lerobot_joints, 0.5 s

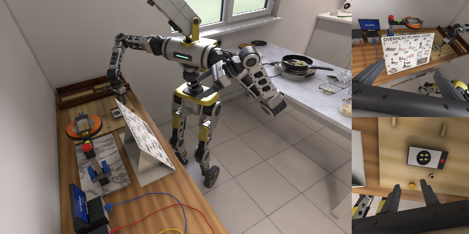R joints 70 89 -95 122 -103 71 37, 295 -381 124, -3 0 -100, -5 -100 0, 44. L joints 23 61 25 131 -67 92 -2, 328 237 446, 40 -70 -59, -84 -54 8, 110. Torso joints 475. Base. Camera 905 577 849, -60 -49 -64, -60 80 -5
{"right_j1.pos": 70.4, "right_j2.pos": 89.1, "right_j3.pos": -95.3, "right_j4.pos": 121.7, "right_j5.pos": -102.7, "right_j6.pos": 70.8, "right_j7.pos": 37.4, "right_grip.pos": 40, "left_j1.pos": 22.9, "left_j2.pos": 61.5, "left_j3.pos": 25.4, "left_j4.pos": 131.0, "left_j5.pos": -66.6, "left_j6.pos": 91.8, "left_j7.pos": -2.3, "left_grip.pos": 100, "t1.pos": 475.2, "forward.pos": 0.0, "left.pos": 0.0, "turn_left.pos": 0.0}

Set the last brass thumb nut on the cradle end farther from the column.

{"right_j1.pos": 60.8, "right_j2.pos": 93.2, "right_j3.pos": -102.8, "right_j4.pos": 128.2, "right_j5.pos": -117.7, "right_j6.pos": 57.3, "right_j7.pos": 36.3, "right_grip.pos": 40, "left_j1.pos": 22.9, "left_j2.pos": 61.5, "left_j3.pos": 25.5, "left_j4.pos": 131.0, "left_j5.pos": -66.6, "left_j6.pos": 91.8, "left_j7.pos": -2.3, "left_grip.pos": 100, "t1.pos": 475.3, "forward.pos": 0.0, "left.pos": 0.1, "turn_left.pos": 0.0}
